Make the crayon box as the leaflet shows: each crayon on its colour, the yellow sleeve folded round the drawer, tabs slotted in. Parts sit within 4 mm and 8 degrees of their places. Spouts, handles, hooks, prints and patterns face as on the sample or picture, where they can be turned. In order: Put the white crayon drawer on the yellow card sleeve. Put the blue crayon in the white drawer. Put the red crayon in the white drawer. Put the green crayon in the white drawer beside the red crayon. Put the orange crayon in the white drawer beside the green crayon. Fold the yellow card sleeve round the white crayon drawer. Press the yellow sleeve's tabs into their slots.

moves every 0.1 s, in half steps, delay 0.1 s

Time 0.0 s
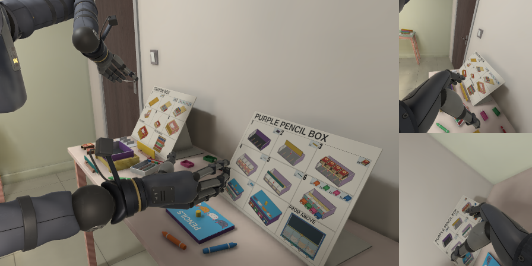C517 R500555384539493592592504462096t515488623i521606624m504606625r487607622l472604602e397547302 L438525506563567539553500415096t515512623i521394624m504394625r487393622l472396602e393462528

hold
Rm500498500
Ri498500500m500481499r500489501l500498501
Ri496500500m500456485r500458494l502476507
Ri495500500m502445462r502437467l506446496
Rm502460457r503450448l507439468
Ri498500500m502483470l505462455
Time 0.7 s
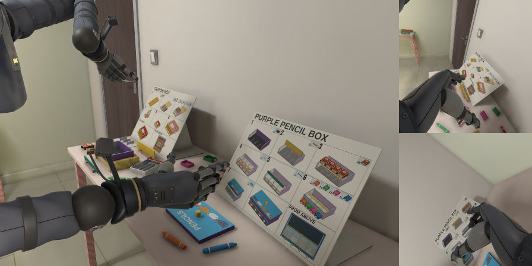C517 R500555384539493592592504462075t515488623i517605624m505552599r488549602l476562605e397547302 L438525506563567539553500415096t515512623i521394624m504394625r487393622l472396602e393462528

Rm501496487l501489465
Rm500499494l500500486
Rm500500495r500501495l501500495
Rl501501497 B501500503
Rr500500498l501500499 B505500513
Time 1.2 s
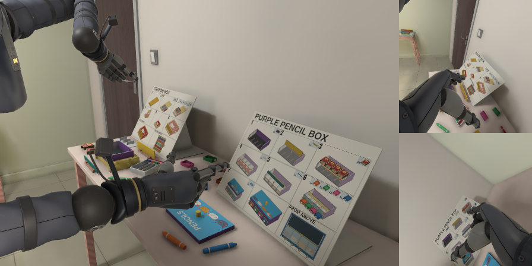C517 R500555384539493592592504462072t515488623i515605624m506544575r490540568l479538562e397547302 L438525506563567539553500415096t515512623i521394624m504394625r487393622l472396602e393462528

Rr500500499l500501499 B510500526
L500502504 B515501538
R504502507 B519501549
R501500506 B522501557
B525501564
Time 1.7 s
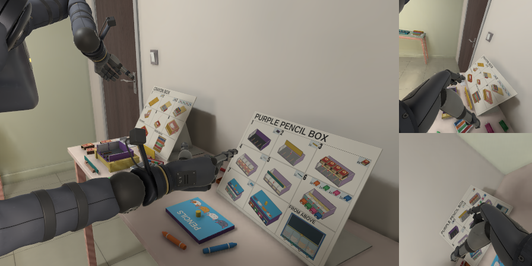C517 R507555406526493596597504474072t515488623i515606624m506544574r490540566l479539560e413548309 L430525518557567547564500423096t515512623i521394624m504394625r487393622l472396602e384462533

B528502571
L498500501 B529502575
R500500504 B530502576
B529502574
B528502572
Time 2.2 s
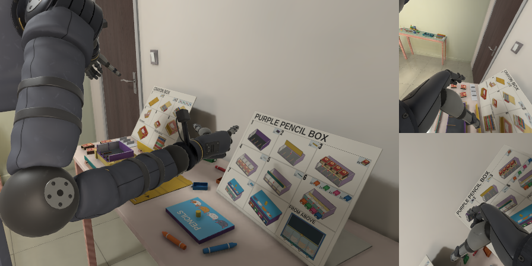C517 R513555452499493600600504502072t515488623i515606624m506544574r490540566l479539560e448548333 L408525539542567561582500443096t515512623i521394624m504394625r487393622l472396602e360462541

B526502567
B524502560
B520501551
R501500497 B516501540
L501498497 B512501529
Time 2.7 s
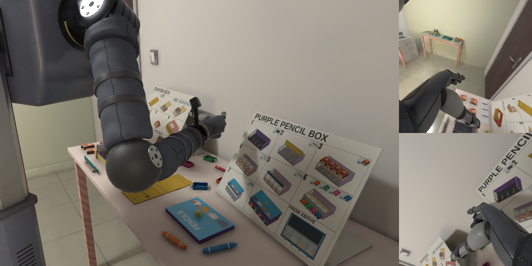C517 R507555491476493597597504525072t515488623i515606624m506544574r490540566l479539560e473548362 L385525551527567569593500464096t515512623i521394624m504394625r487393622l472396602e337462542

B507501518
R501500494 L502498496
hold
hold
hold
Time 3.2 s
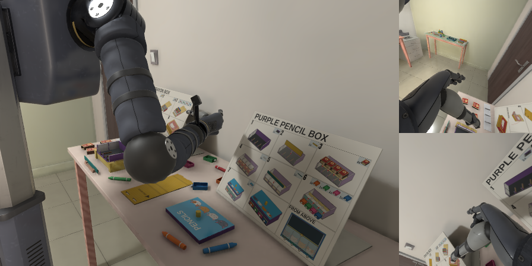C517 R506555497472493596596504529072t515488623i515606624m506544574r490540566l479539560e478547369 L381525552524567570595500468096t515512623i521394624m504394625r487393622l472396602e332462541

hold
R494508509496496498500 B500500500
R484516517492492495500
R471528530488484491500
R461536543483476487500
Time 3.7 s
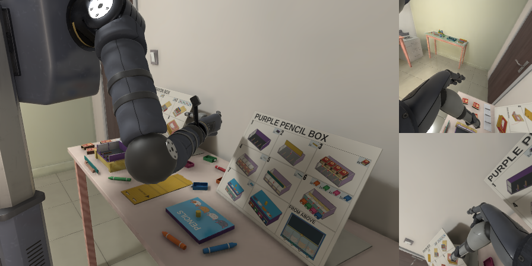C517 R503558500467498594594503533072t515488623i515606624m506544574r490540566l479539560e479548370 L381525552524567570595500468096t515512623i521394624m504394625r487393622l472396602e332462541

R451544554478468480500
R442548558476462477500
R440546554477458474500
R441540546479456473500
R444538539481456469500
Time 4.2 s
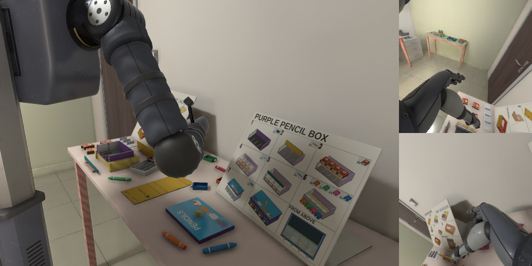C517 R487571514440524576578495563072t515488623i515606624m506544574r490540566l479539560e490551382 L381525553524567570595500468096t515512623i521394624m504394625r487393622l472396602e332462541

R444536535484456470500e583470569
R445534529486456471500e583462576
R448534526488456470500e563470574
R452532521492456468500e527494566
R451528519495454470500
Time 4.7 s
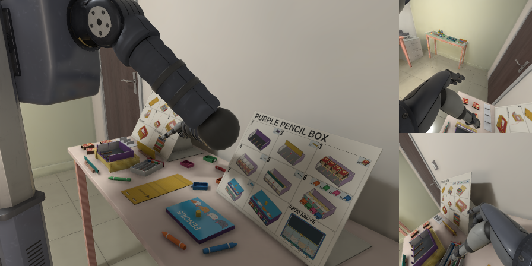C517 R472582521426552543543487589072t515488623i515606624m506544574r490540566l479539560e511543401 L381525553524567570595500468096t515512623i521394624m504394625r487393622l472396602e332462541

R451526516495454470500
R453524515498454471500
R457524515498454471500
R461522513501454471500
R464518511503454470500
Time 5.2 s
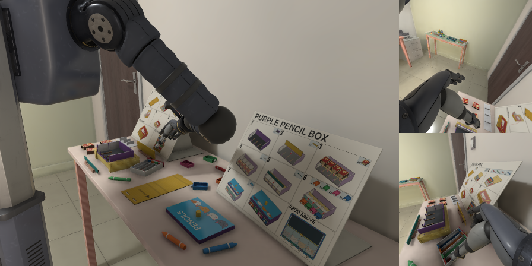C517 R459590524432573510497483599072t515488623i515606624m506544574r490540566l479539560e512546418 L381525552524567570595500468096t515512623i521394624m504394625r487393622l472396602e332462541

R465516508504454472500
R468514508503454475500
R470514509503454475500
R473512510505452474500
R475510509505452474500
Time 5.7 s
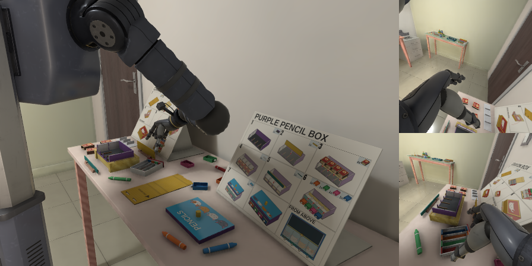C517 R451595526454588487451487586072t515488623i515606624m506544574r490540566l479539560e509545436 L381525552524567570595500468096t515512623i521394624m504394625r487393622l472396602e332462541

R476510508506452475500
R476514508507454477500
R482526509506460480500
R488534507504468483500
R495532503501480490500
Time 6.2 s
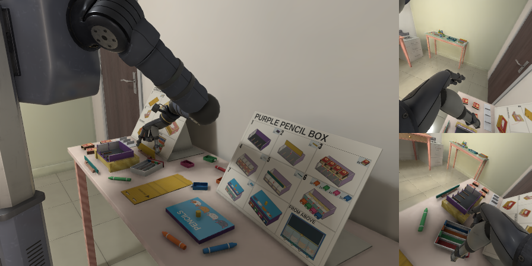C517 R446600528480596479420496560072t515488623i515606624m506544574r490540566l479539560e504543452 L381525552524567570595500468096t515512623i521394624m504394625r487393622l472396602e332462541

R498522501501492494500
R499512498
hold
hold
hold
R500516496
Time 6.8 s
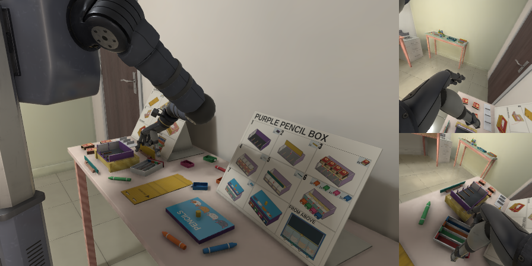C517 R446605528487597478415500552072t515488623i515606624m506544574r490540566l479539560e501544456 L381525552524567570595500468096t515512623i521394624m504394625r487393622l472396602e332462541

R500532488500502500500
R500540488
R500542493500502500500
R500540496
R499536498
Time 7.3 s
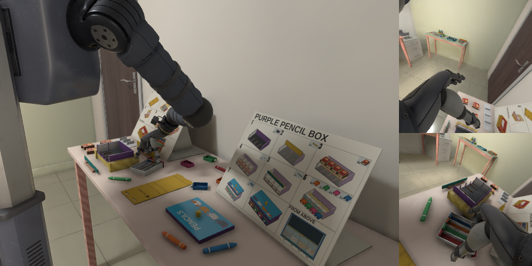C517 R446612526487597478415500553072t515488623i515606624m506544574r490540566l479539560e498546454 L381525552524567570595500468096t515512623i521394624m504394625r487393622l472396602e332462541

R498530501
R500524500
R500512500
hold
hold
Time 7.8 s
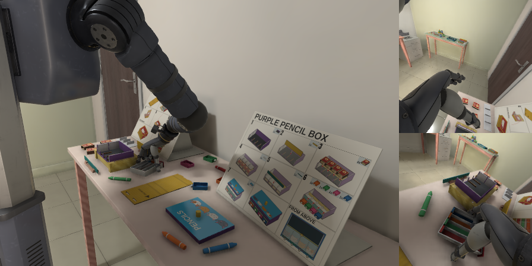C517 R446620526486597478415500553072t515488623i515606624m506544574r490540566l479539560e495548455 L381525553524567570595500468096t515512623i521394624m504394625r487393622l472396602e332462541

Rt500504501i500496501
Rt500505501
Ri500495501
Rt500507501i500492501
Rt500506500
Rt500506500i500495500
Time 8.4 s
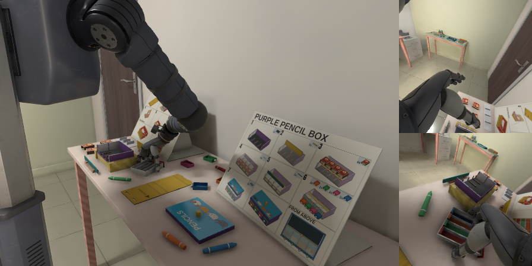C517 R446620526487597478415500553062t515494624i516598625m506544574r490540566l479539560e495548455 L381525552524567570595500468096t515512623i521394624m504394625r487393622l472396602e332462541

Rt500504500i500496500
Rt500503501m500500499r500500499l500500499
Rt500503501m500500497r500500497l500500498
Rt500506501i500495501l500500497
Rm500500497r500500497
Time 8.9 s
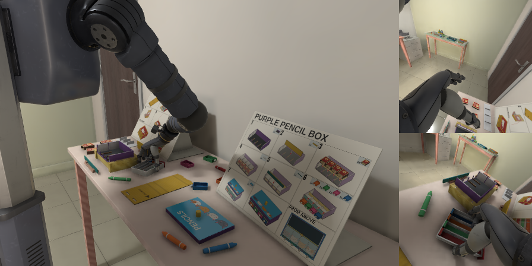C517 R446620526487597478415500553056t515498624i516594625m506544574r490540566l479539559e495548455 L381525553524567570595500468096t515512623i521394624m504394625r487393622l472396602e332462541

Rm500500497r500500497l500501498
hold
R500498500
R500484500
R499466498500502500500e522488493
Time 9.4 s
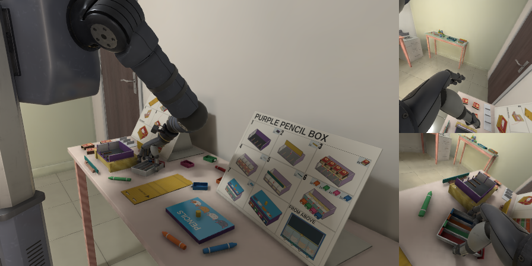C517 R446620526487597478415500553055t515499625i515594626m506544569r490540561l478540556e495548455 L381525553524567570595500468096t515512623i521394624m504394625r487393622l472396602e332462541

R500442493501510502500e538482481
R500424486501520502500
R499426472501534502500i500494500m500500499r500501499l500500499
R499440461501548502500
R501456457501554502500
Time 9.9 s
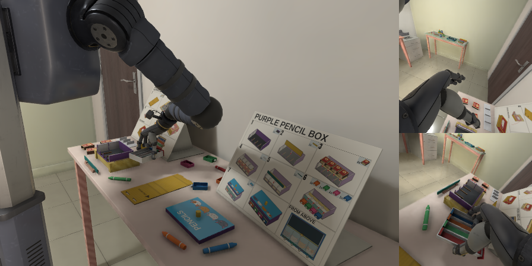C517 R446605523483597481425499566054t515499625i515594626m506544569r490540561l478540556e505545447 L381525553524567570595500468096t515512623i521394624m504394625r487393622l472396602e332462541

R503468456499556503500
R505478455499556503500
R506484454499556503500
R506490454499556503500
R505494452501556502500
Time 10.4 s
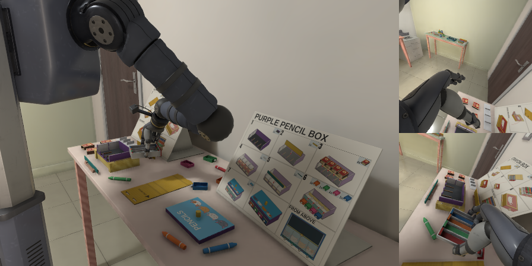C517 R447596511475596493467498595054t515499625i515593625m506544568r490541560l478540555e511546424 L381525553524567570595500468096t515512623i521394624m504394625r487393622l472396602e332462541

R506498449500556500500
R507500446498556501500
R505504443498556501500
R502510442497556499500
R501516441497556499500
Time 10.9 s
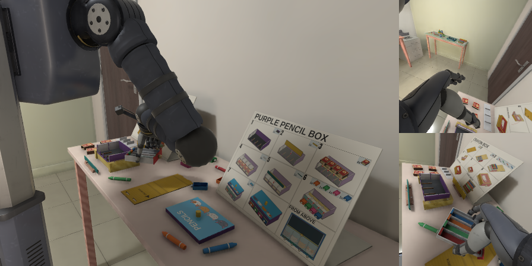C517 R448596496473596509525498597054t515499625i515593625m506544568r490541560l478540555e499553400 L381525553524567570595500468096t515512623i521394624m504394625r487393622l472396602e332462541

R502524440497556499500
R503538437496556498500
R502552440496554498500
R501564452497546499500
R500568469497536499500e439504477
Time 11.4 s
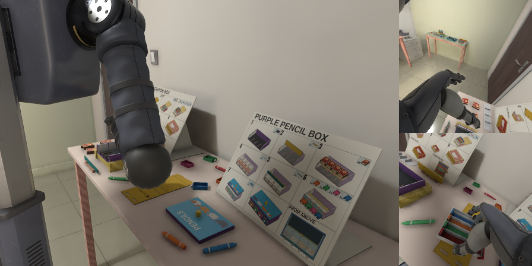C517 R450605480481596519569500572054t515499625i515593625m506544568r490541560l478540555e475555379 L381525552524567570595500468096t515512623i521394624m504394625r487393622l472396602e332462541

R499552484497522499500
R500530496499510498500
hold
hold
R499500498
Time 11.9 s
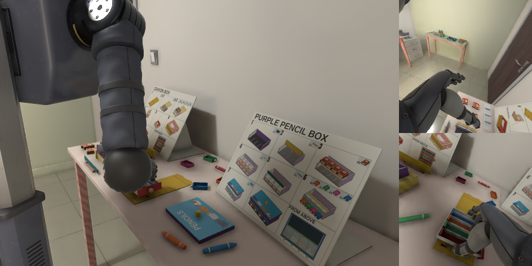C517 R450614477484597520579500561054t515499625i515593625m506544568r490541560l478540555e466556376 L381525552524567570595500468096t515512623i521394624m504394625r487393622l472396602e332462541

hold
R500502500
R502514496
R504524491
R502526492
R501520497
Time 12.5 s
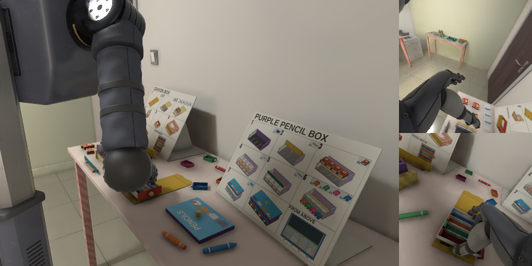C517 R450617476484597520579500561054t515499625i515593625m506544568r490541560l478540555e466556376 L381525553524567570595500468096t515512623i521394624m504394625r487393622l472396602e332462541

R500510500500502500500
hold
R500500500
hold
Rt499503500i500496501
Rt500501500i500499500
Rt500499500i500501500
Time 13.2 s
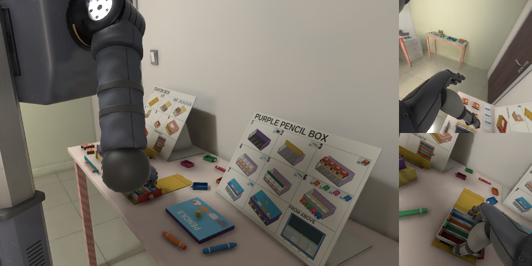C517 R450620476484597520579500561055t515499625i515593625m506544568r490541560l478540555e465556376 L381525552524567570595500468096t515512623i521394624m504394625r487393622l472396602e332462541

Rt500498500i500502500
Rt500497500i500503500
Rt500496500i500504500
Rt500492499i500510498m500500503r500500502l500500502
Rm500500504r500499503l501499502
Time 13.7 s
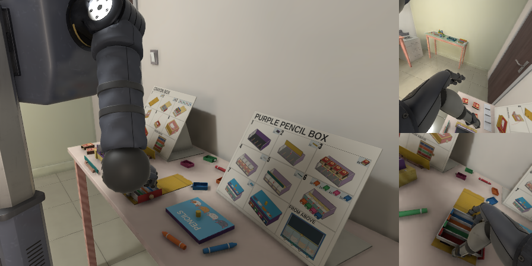C517 R450620476484597520579500561062t515494624i515599625m506544568r490541560l478540555e465556376 L381525552524567570595500468096t515512623i521394624m504394625r487393622l472396602e332462541

Rm500500505l501499503
Rr500499503
Rt500499500m500500502l500500502
hold
Rr500500501
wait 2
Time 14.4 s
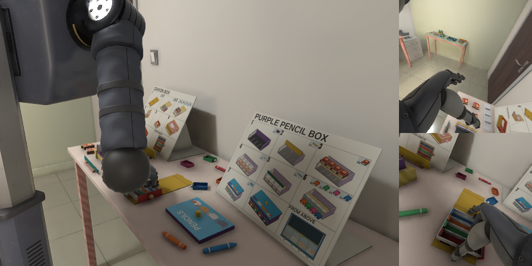C517 R450620476484597520579500561072t515488623i515606623m506544574r491540566l479539559e465556376 L381525552524567570595500468096t515512623i521394624m504394625r487393622l472396602e332462541

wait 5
R500486500t500509501i500485502
R502466496500502500500t500514501i500481502
R512444485502512499500t500514501i500483501
R523432472503522498500i500487500e489480467
R538442455505536497500i500487500e478472457
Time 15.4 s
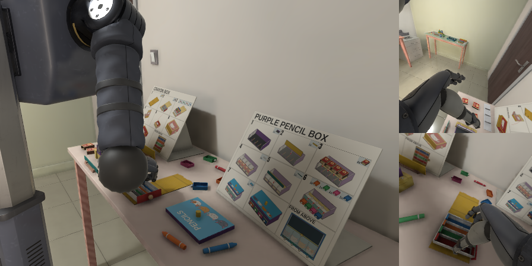C517 R452611474486597522583499556047t515503627i515586625m506544574r491540566l479539559e464555373 L381525553524567570595500468096t515512623i521394624m504394625r487393622l472396602e332462541

R550458441508550497500t500503498i500488500e466464448
R556474432508556497500t500509499i500488500e459460450
R561484427506556499500t500512500i500495500e460460454
R561490424504554500500t500512500i500495500e463462459
R562492426504556500500t500511500i500497500e466466465
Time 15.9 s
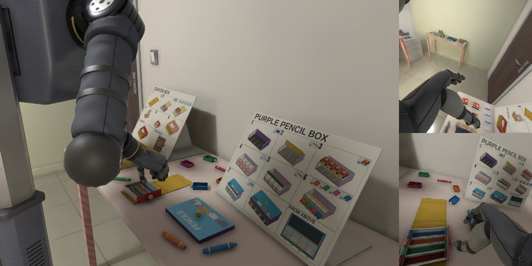C517 R467602456500595531599496512028t515513624i515571625m506544574r491540566l479539559e456545361 L381525552524567570595500468096t515512623i521394624m504394625r487393622l472396602e332462541

R564492425506556501500t500510500e469468472
R566494424504556502500t500501500i500497500e471470476
R567494423502556503500t500501499i500495499m500500498r500501498l500500498e471476483
R568494424502556503500t500501500i499500500m500500501r500500501l500500501e474482488
R569494426500554504500t500505499i500497499m500500499r499500500l500500499e478492495
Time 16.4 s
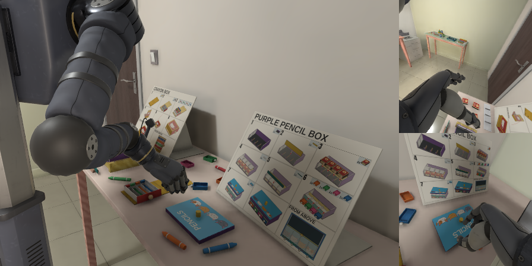C517 R486599436514594531592499461017t515522624i516565625m506543573r491540565l479539558e448536353 L381525552524567570595500468096t515512623i521394624m504394625r487393622l472396602e332462541

R571494425499554506500t500502500i500502500m500500501r500500501l500500501e482500502
R571496425498556504500i500499500e488508507
R574500426496556505500t500502500i500498500m500500499r500501498l500500499e495518515
R578508428494554506500m500500497r500500497l501501498e506532525
R575520432493552507500t500500501i500501500m500500501r500500501l500500501e515542531
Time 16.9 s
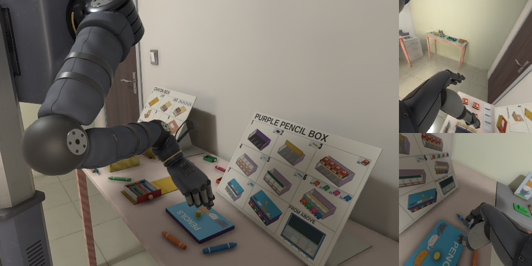C517 R506599415523595520560502420013t515525624i515565625m506543573r490541564l478539558e445536354 L381525552524567570595500468096t515512623i521394624m504394625r487393622l472396602e332461541

R557536448493544504500t500500501i500503501e516546537
R537548468495534503500e514542538
R517540485497522502500t500501500e516526525
R505524497497512499500e516512511
R500512500
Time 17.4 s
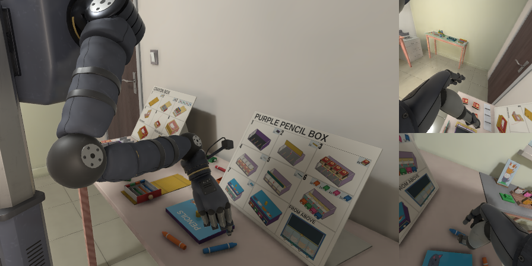C517 R517608404524597508531500405014t515526625i516567626m506543574r490540566l478539560e448546362 L381525553524567570595500468096t515512623i521394624m504394625r487393622l472396602e332462541

R500504500500500500500
R500500500
hold
R500502500
R498518497
R496536493500498500500
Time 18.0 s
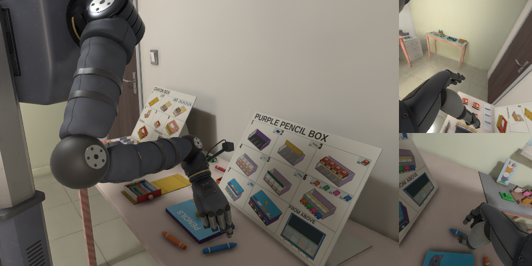C517 R517609404525597508530500405014t515526625i516567626m506543574r490540566l478539560e450546362 L381525552524567570595500468096t515512623i521394624m504394625r487393622l472396602e332462541

R496544493
R499542494e501504506
R501536497e506504506
R500528500
R498516501
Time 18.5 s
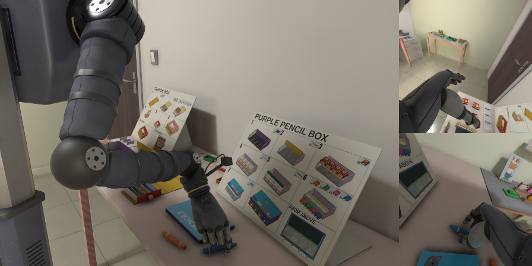C517 R516620402524597508531500405014t515526625i516567626m506543574r490540566l478539560e449548364 L381525552524567570595500468096t515512623i521394624m504394625r487393622l472396602e332462541

hold
Ri499500499
hold
Rt499504500i499495499
R502504499t499504500i500496500
R501502497
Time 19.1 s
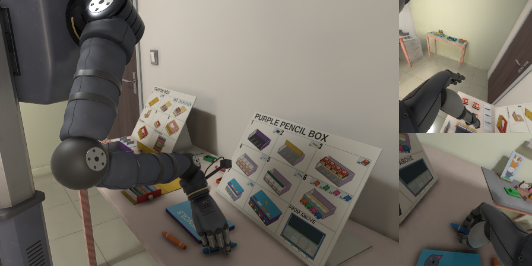C517 R516621403525597509531501405011t516528624i515565625m506543574r490540566l478539560e449548364 L381525553524567570595500468096t515512623i521394624m504394625r487393622l472396602e332462541

R501502497t499505500i500497501
R501502497i500496500
Rt500506500i501495500
Rt500506500i501494500
Rt500507499
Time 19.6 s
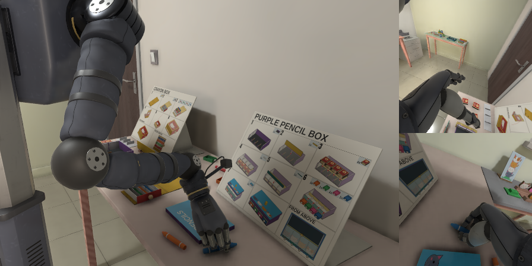C517 R516621403525597509531500405004t515532625i516559626m506543574r490540566l478539560e449548364 L381525553524567570595500468096t515512623i521394624m504394625r487393622l472396602e332462541

Rt499507499i500494500
Rt499505499i500496499
Rt500508498i501492497m500500498r500500498l501500498
Rt500513496i502488495m500500497r500500497
Rt501514495i502488495m500500497l501501497
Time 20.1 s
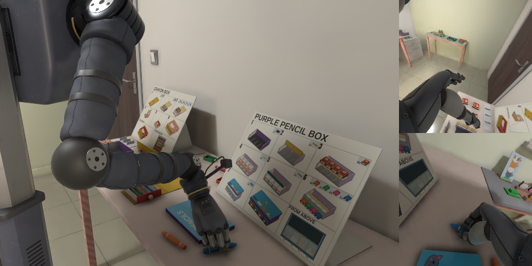C517 R516621403525597508531500405001t516534625i516557626m506543573r490540565l479539559e449548364 L381525553524567570595500468096t515512623i521394624m504394625r487393622l472396602e332462541

R501500497t501515495i502488495m500500497r500500497
R499488498i502488496m500500497r500500497l501500497
R498470501500498500500m500500497l500500498
R494446509502492499500t501510497i502490497m500500497r500500497l500500498
R484428519505484497500t500507498i501493498m500500497l500500498e495468465
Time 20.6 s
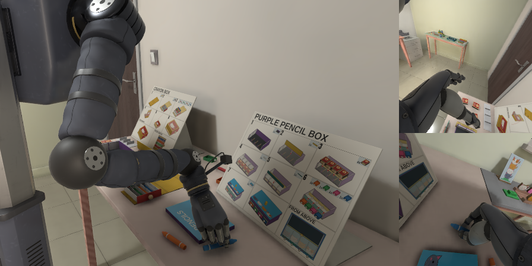C517 R516616403524597509533500405000t515535625i516557626m506544568r491540561l479540555e448547363 L381525552524567570595500468096t515512623i521394624m504394625r487393622l472396602e332462541

R467432537511468495500r499501498l500501498e491454456
R453450553515454493500t501509498i501491497m500501498e486446455
R443468564514448492500t501510497i502489496l500501499e487450464
R438480571514446492500t501511497m500501498r500501499l500501499e494458471
R435488578514446492500t502513496i502488496m500500498r500501498l500501498e501470478
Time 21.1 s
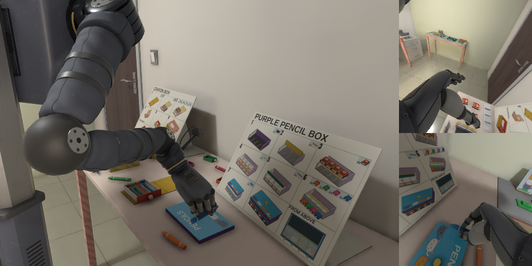C517 R506603415524594525561506421001t515535625i516557626m506545565r490541558l478541553e446536353 L381525552524567570595500468096t515512623i521394624m504394625r487393622l472396602e332462541

R434492579512444493500t502514496i502487496e507478484
R434494579510444494500r500501499e513488490
R435494581510446494500i502487495m500500499r500501499e521498496
R438494581510446494500e531504500
R439494580510444494500e536510506
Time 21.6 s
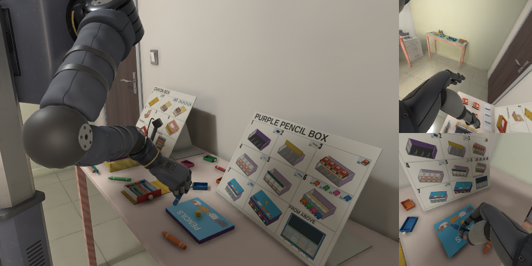C517 R486600440510589545594506467001t515535625i516556626m507545563r490542556l478542551e448531350 L381525552524567570595500468096t515512623i521394624m504394625r487393622l472396602e332462541

R440496582508444495500e545518512
R440496582507444496500e552526519
R443498583505444497500e557534528
R442502585505444497500e562542539
R443510590503444498500e566548553
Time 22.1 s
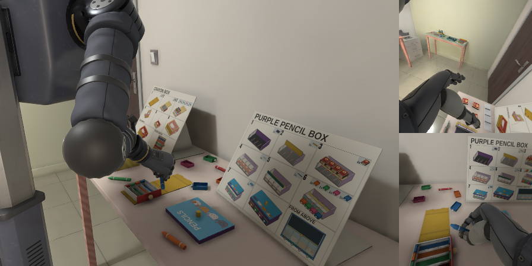C517 R470599460491586551599503514001t515535625i516556626m507545563r490543556l478542551e460538354 L381525552524567570595500468096t515512623i521394624m504394625r487393622l472396602e332462541

R446520588502446499500e567550566
R459536570503452501500
R475550546503462501500
R490542522501476502500
R500526507501490502500
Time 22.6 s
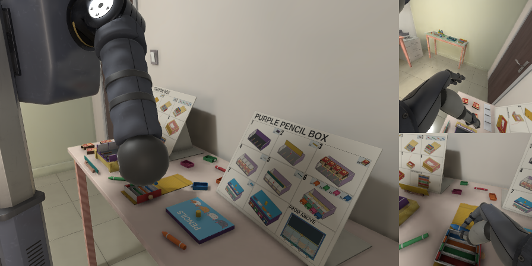C517 R457606480470585544582500557001t515535625i516556626m507545563r490543556l478542551e475549369 L381525553524567570595500468096t515512623i521394624m504394625r487393622l472396602e332462541

R501512502500496500500t502512496i502489496
Rt502508498i501493498
Rt502507498i501494498m500500502r500500501l501499501
Rr500500502l501499502
R500502500m500499503r500499502
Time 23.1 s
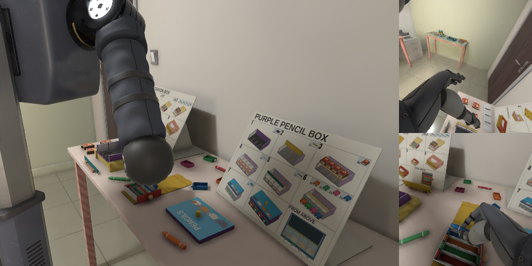C517 R456609481467584542579500561001t516535625i516557626m507545564r490542557l478541551e477549371 L381525553524567570595500468096t515512623i521394624m504394625r487393622l472396602e332462541

R496514500t501507498i501493498r500499502l500500502
R490524504499500498500
R492524503
R497520502
R500512500
